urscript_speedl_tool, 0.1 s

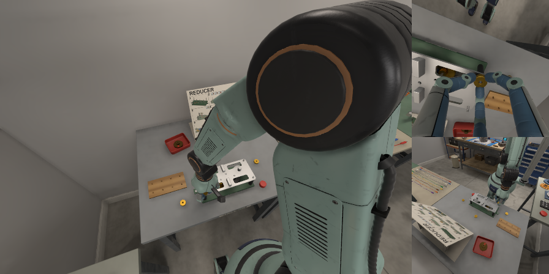R -5 630 251, 0 100 0, -99 0 -14, 19, tips 0 -18 146, 15 9 146, -15 8 146. Base. Camera 715, 0 76 65, 100 0 0

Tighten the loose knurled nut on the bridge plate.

speedl(in_tool([-0.001, -0.002, -0.007, -0.01, -0.04, 2.20]), a=5)
rq_move(247)
set_thumb([0.000, 0.000, 0.000])
set_index([0.000, 0.000, 0.000])
set_middle([0.000, 0.000, 0.000])
set_base([0.000, 0.000, 0.00])
